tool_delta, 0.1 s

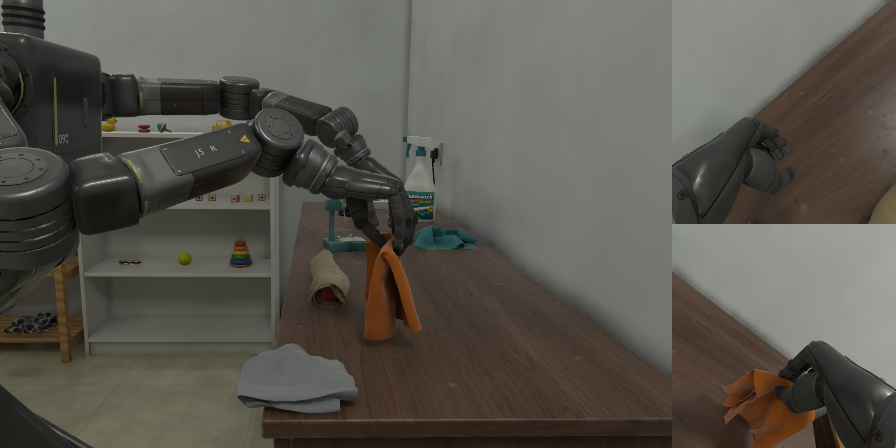R 84 169 751, 38 93 2, 92 -38 6, 0, tips 14 38 123, 21 52 126, 4 52 125, -12 47 122, -27 49 109. L 104 204 1134, -1 100 -5, -100 0 7, 18, tips 15 -30 124, 21 -64 125, 4 -64 125, -12 -64 121, -28 -65 109. Base. Camera 1108, 0 18 98, 100 -1 0

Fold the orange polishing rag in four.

R500500500t503517493i499487495m501495498r500500500l500501500 L500500500500500500501t500501500i500500500m500500500r500500500l500500500 B500500500
